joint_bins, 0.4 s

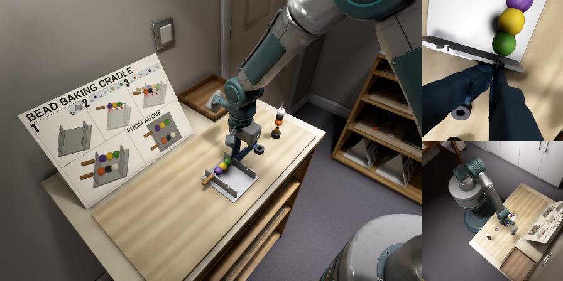R joints 24 39 109 2 31 79, 508 -207 35, 1 1 -100, 97 -25 1, 2. Torso joints 227. Camera 306 313 661, 35 -61 -71, -88 -48 -2

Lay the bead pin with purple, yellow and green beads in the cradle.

128 129 127 129 129 127 45 128
